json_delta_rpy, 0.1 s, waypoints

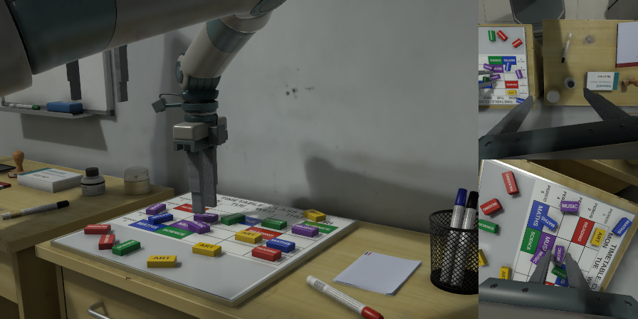R 655 -211 794, 0 0 -100, 100 4 0, 35. L 723 107 993, 0 0 -100, 0 100 0, 128. Base. Camera -201 -762 1107, 86 47 -22, 48 -88 -3

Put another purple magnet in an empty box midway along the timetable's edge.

{"right": {"position": {"x": 1.2, "y": -0.1, "z": -16.1}, "rotation": {"roll": -0.1, "pitch": 0.0, "yaw": -0.5}}, "left": {"position": {"x": 0.5, "y": -0.3, "z": -0.3}, "rotation": {"roll": 0.0, "pitch": -0.1, "yaw": 0.0}}}
